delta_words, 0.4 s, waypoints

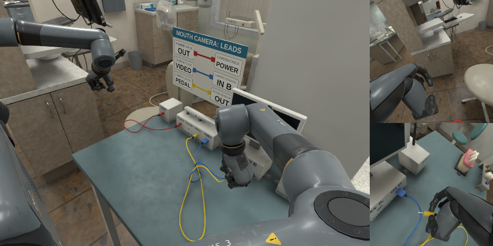R 153 511 429, -24 91 33, 65 40 -64, 0, tips 17 35 107, 25 56 109, 6 45 63, -14 43 56. L -323 433 823, 16 97 20, 89 -5 -46, 9, tips 17 -28 107, 26 -65 109, 6 -44 75, -13 -40 67. Base. Camera 586, 2 59 81, 100 -3 0

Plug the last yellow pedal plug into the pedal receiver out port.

R right 76 down 10 near 49 tipaway 2 cw 20 tipleft 5t502509496i499492495m500500501r500500500 L right 0 open 1t499500500i500500500m500500499r500500500 B500500500
